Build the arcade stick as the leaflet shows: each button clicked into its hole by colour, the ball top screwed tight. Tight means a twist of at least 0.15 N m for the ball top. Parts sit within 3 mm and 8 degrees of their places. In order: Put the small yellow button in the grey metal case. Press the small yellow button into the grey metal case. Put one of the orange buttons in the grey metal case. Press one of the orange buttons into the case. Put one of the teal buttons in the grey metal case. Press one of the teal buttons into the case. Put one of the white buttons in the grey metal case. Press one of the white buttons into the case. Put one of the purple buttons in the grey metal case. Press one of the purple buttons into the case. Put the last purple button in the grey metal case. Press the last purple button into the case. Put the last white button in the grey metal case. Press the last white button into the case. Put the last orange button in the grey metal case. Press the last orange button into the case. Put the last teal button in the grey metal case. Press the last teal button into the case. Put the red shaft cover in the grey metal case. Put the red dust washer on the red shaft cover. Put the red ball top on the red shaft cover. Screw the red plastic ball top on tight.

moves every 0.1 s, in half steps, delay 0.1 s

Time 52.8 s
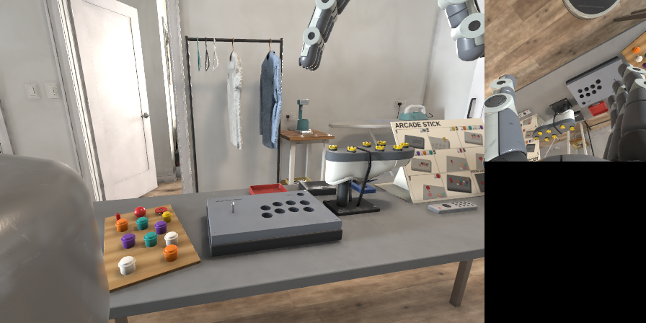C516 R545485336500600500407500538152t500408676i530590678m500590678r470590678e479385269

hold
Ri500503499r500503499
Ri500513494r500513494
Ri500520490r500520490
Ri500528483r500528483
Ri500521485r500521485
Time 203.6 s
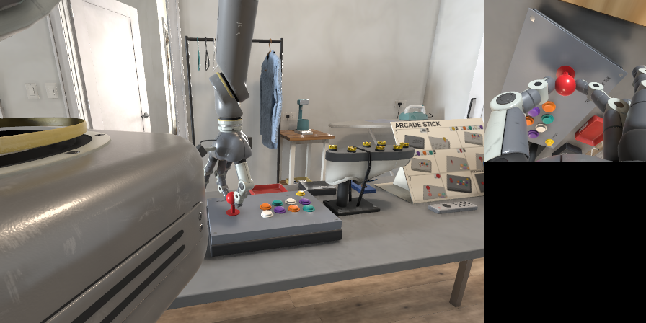C516 R492565402500600500447500585028t500473675i530607670m500525678r470607670e501417343

R500498500500608500500
R500498500500608500500e465490510
R500498500499608498500
R502498499500608500500
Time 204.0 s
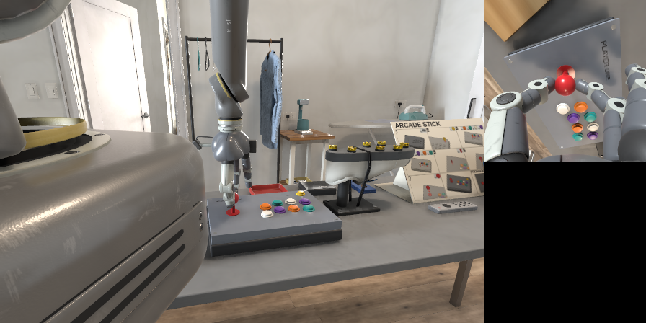C516 R492565403500600500528500596028t500473675i530599675m500525678r470600675e493415345

R501498498500606500500
R499498498500608500500
R499498498500608500500
R499498498500608500500
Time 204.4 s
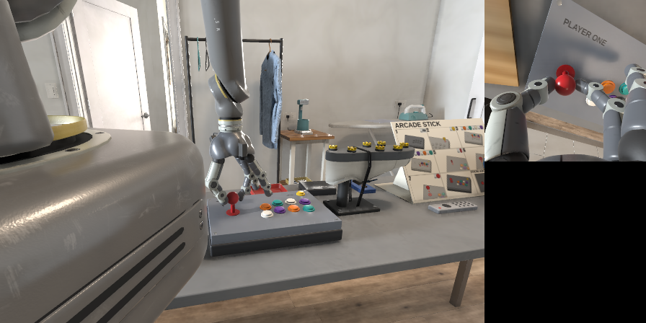C516 R492565403500600500590500544028t500473675i530599675m500525678r470600675e484414347

R499498498500608500500e463500508
R499498498500606500500
R499498498500606500500
R499498498500608500500
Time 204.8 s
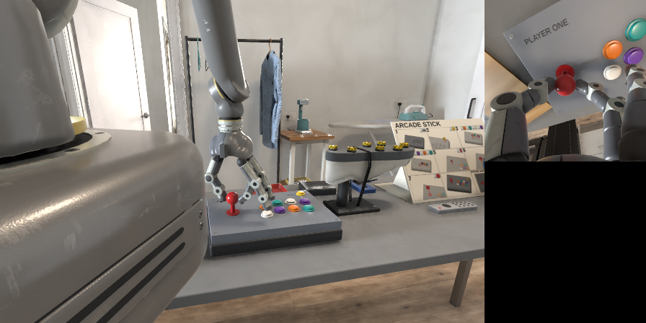C516 R492565403500600500593500463028t500473675i530599675m500525678r470600675e475414349

R500498500500608500500
R500498500500608500500
R500498500500608500500e457508508
R500498500500606500500
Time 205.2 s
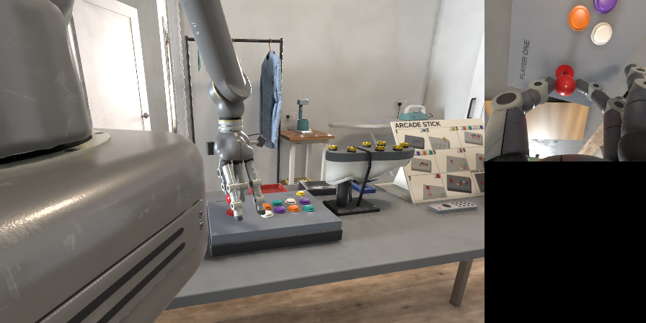C516 R492565402500600500534500406028t500473675i530599675m500525678r470600675e464415352

R500498500500586500500
R500496500499542498500
hold
R500498500500500500500
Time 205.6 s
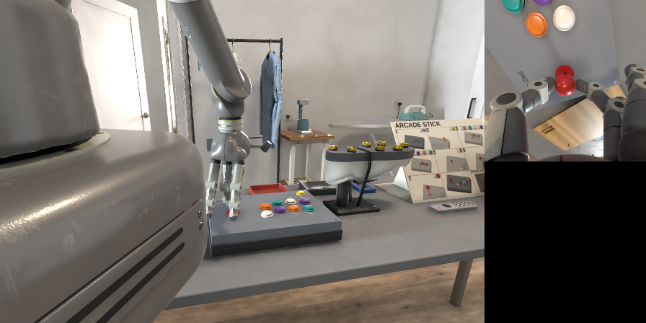C516 R492565402500600500475500403028t500473675i530599675m500525678r470600675e457418353

hold
Rt500508498m500488497
Rt500501500m500499500
Rt500499500m500501500
Rt500497500m500502500
Rm500502499
hold
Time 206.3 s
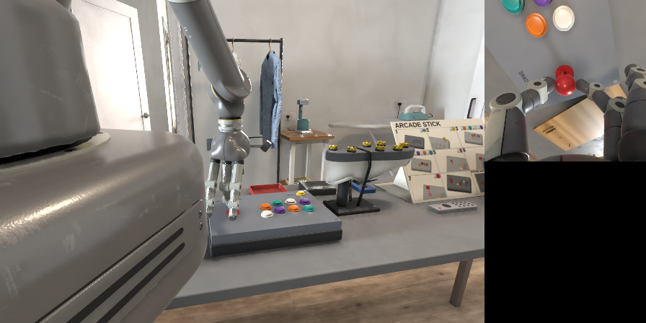C516 R492565403500600500475500403034t500471676i530599675m500527678r470600675e457418353

hold
Rt500499500i500510494m500501500r500509494
R500500500500496500500t500499500i500517489r500514491
R500500500500488500500t500499500i500518488m500501501r500515490
R502500499500466500500i500513490r500516489
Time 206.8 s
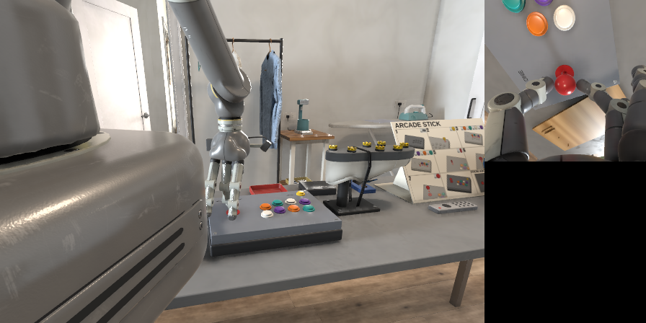C516 R492565403500600500477500403036t500469676i530610668m500528677r470609669e457417353

R502500499500430500500i500510492r500512491
R499500498500404500500i500507494r500508493
R500500500500396500500i500505496
R500500500500396500500r500502498e553490489
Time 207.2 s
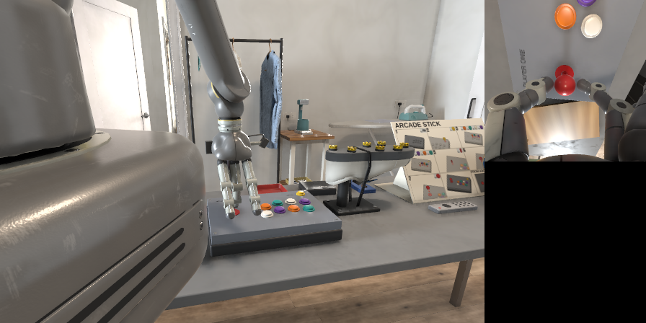C516 R492565402501600500534500406038t500469676i530623659m500529678r470622659e462416352

R500500500501396502500i500501499r500503497
R500498500501396502500r500503497
R500500500500396500500r500505496
R499500498500394500500i500503498r500503497
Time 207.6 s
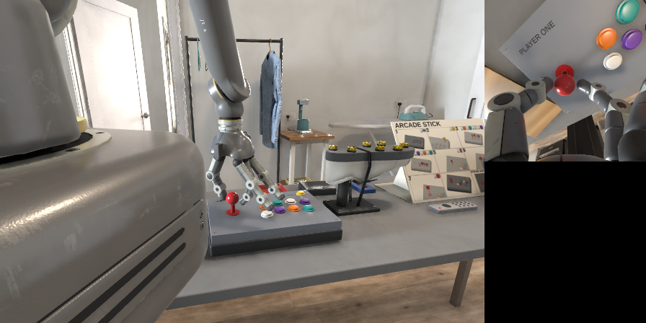C516 R492565403500600501592500460038t500469676i530622659m500529678r470619662e473414350

R499500498498396501500
R500500500498396501500i500502498r500505496
R500500500500396500500r500503497
R500500500500396500500
